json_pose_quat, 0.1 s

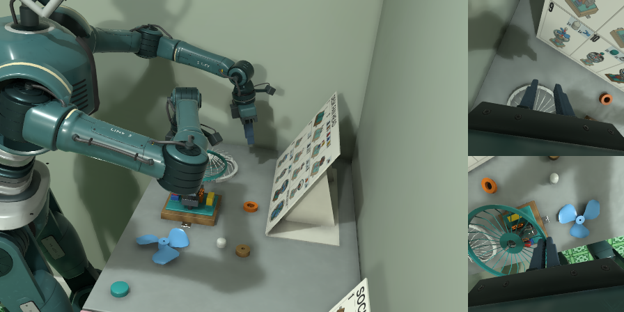R 368 2 152, 2 6 -100, -38 -92 -6, 5. L 586 308 112, 21 1 -98, 3 -100 0, 32. Base. Camera 274 -1269 882, 15 87 -46, 99 -13 8
{"right": {"position": [0.368, 0.002, 0.152], "rotation": [0.030, -0.980, 0.195, -0.003], "gripper": 0.005}, "left": {"position": [0.586, 0.308, 0.112], "rotation": [0.001, -0.994, -0.015, -0.105], "gripper": 0.032}, "base": [0.000, 0.000, 0.000]}

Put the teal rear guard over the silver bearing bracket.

{"right": {"position": [0.368, 0.002, 0.150], "gripper": 0.000}}
